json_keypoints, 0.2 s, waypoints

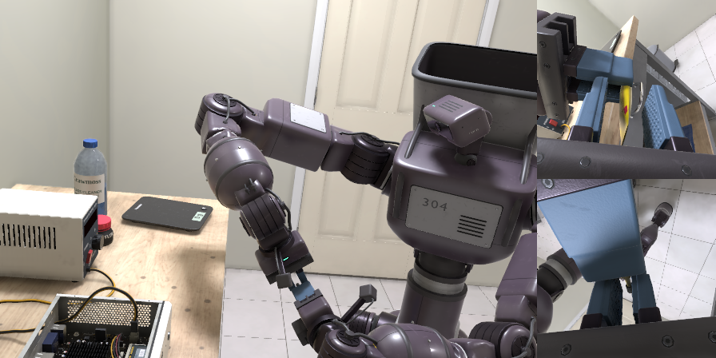R 549 -236 982, -31 41 -86, 53 -67 -51, 13. L 576 -207 977, -77 -64 -1, -32 40 -86, 36. Camera 1403 36 1516, -87 -37 -34, -42 90 10
{"right": {"points": [586.0, -284.7, 1084.8, 539.8, -224.7, 990.3, 557.3, -246.9, 973.3]}, "left": {"points": [668.9, -130.4, 978.2, 567.3, -195.3, 952.4, 585.1, -218.0, 1000.7]}}

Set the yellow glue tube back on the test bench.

{"right": {"points": [586.9, -285.3, 1084.7, 540.7, -225.5, 990.1, 557.6, -247.6, 973.5]}, "left": {"points": [673.9, -125.3, 979.2, 572.4, -190.4, 953.4, 590.3, -213.1, 1001.6]}}
